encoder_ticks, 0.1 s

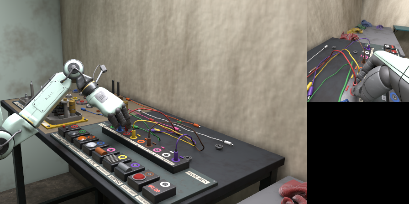R joints 27 1 130 -38 -99 86, 432 -321 79, 46 -24 -86, -49 -87 -2, 0, tips 18 42 149, 21 69 151, 8 53 80, -13 50 71. Torso joints 624. Base. Camera -566 -829 476, 89 36 -27, 38 -93 2
2359,2062,3526,1620,918,3022,0,18,42,149,21,69,151,8,53,80,-13,50,71,624,0,0,2048

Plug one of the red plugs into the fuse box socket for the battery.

2358,2062,3525,1620,919,3023,0,19,49,147,22,61,149,9,53,80,-13,50,72,624,0,0,2048
